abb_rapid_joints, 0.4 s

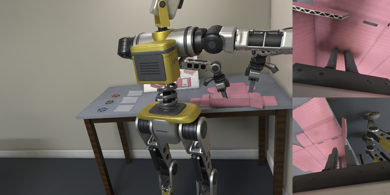R joints 15 83 -36 123 80 -64 -57, 327 -316 104, 9 21 -97, -99 -3 -10, 20. L joints 61 -11 -95 65 63 -67 1, 376 -171 16, 4 -21 -98, 98 19 0, 20. Torso joints 470. Base. Camera -883 -475 571, 77 53 -35, 50 -85 -17
T_ROB_R: MoveAbsJ [14.8,83.2,-36.3,122.6,79.7,-64.3,-57.2], vmax, fine, tool0;
T_ROB_R: g_MoveTo 20.0;
T_ROB_L: MoveAbsJ [60.8,-11.2,-94.7,64.6,63.2,-67.1,0.6], vmax, fine, tool0;
T_ROB_L: g_MoveTo 19.7;
Set_torso [469.9];
Set_base [0.0,0.0,0.0];

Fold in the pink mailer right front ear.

T_ROB_R: MoveAbsJ [5.0,94.6,-44.2,124.7,71.6,-46.0,-63.3], vmax, fine, tool0;
T_ROB_L: MoveAbsJ [59.7,-11.8,-95.3,62.6,63.1,-66.1,-0.3], vmax, fine, tool0;
Set_torso [468.3];
Set_base [0.0,-0.1,0.0];
